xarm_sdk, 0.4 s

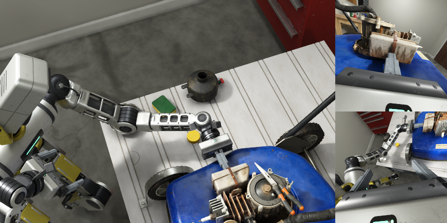R 327 -69 550, 11 76 -64, 92 -32 -23, 110. L 690 262 248, 73 -68 0, -68 -73 -1, 0. Camera 966 -480 1823, -30 46 -83, 89 45 -7
right.set_servo_cartesian([326.6, -68.8, 550.1, -160.5, -47.4, 56.2])
right.set_gripper_position(850)
left.set_servo_cartesian([690.3, 261.5, 247.6, -62.4, -89.6, -160.5])
left.set_gripper_position(0)

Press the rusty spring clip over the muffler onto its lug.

right.set_servo_cartesian([326.9, -69.1, 549.9, -160.5, -47.4, 56.2])
left.set_servo_cartesian([698.6, 248.6, 246.8, -83.9, -89.6, -139.2])
